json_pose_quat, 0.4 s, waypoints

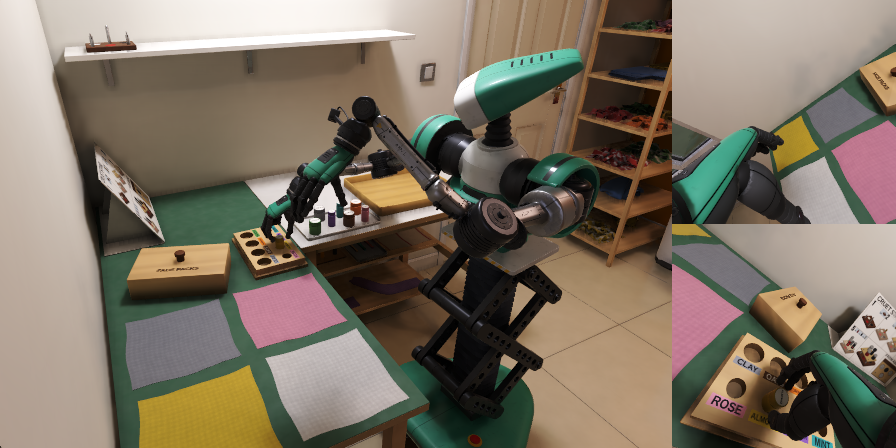R 486 -430 75, 2 -1 -100, 98 -19 2, 36, tips 15 21 125, 24 72 125, 6 72 125, -10 40 64, -21 39 59. L 566 -4 375, 0 1 -100, -100 0 0, 96, tips 15 12 123, 21 -106 124, 4 -106 125, -13 -107 122, -28 -104 102. Base. Camera 992 795 815, -45 -76 -47, -86 50 0
{"right": {"position": [0.486, -0.430, 0.075], "rotation": [0.010, 0.773, 0.635, 0.006], "gripper": 0.036, "thumb": [0.015, 0.021, 0.125], "index": [0.024, 0.072, 0.125], "middle": [0.006, 0.072, 0.125], "ring": [-0.010, 0.040, 0.064], "little": [-0.021, 0.039, 0.059]}, "left": {"position": [0.566, -0.004, 0.375], "rotation": [0.002, -0.707, 0.707, 0.002], "gripper": 0.096, "thumb": [0.015, 0.012, 0.123], "index": [0.021, -0.106, 0.124], "middle": [0.004, -0.106, 0.125], "ring": [-0.013, -0.107, 0.122], "little": [-0.028, -0.104, 0.102]}, "base": [0.000, 0.000, 0.000]}

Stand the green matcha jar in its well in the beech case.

{"right": {"position": [0.486, -0.431, 0.087], "ring": [-0.010, 0.040, 0.066], "little": [-0.021, 0.039, 0.060]}}
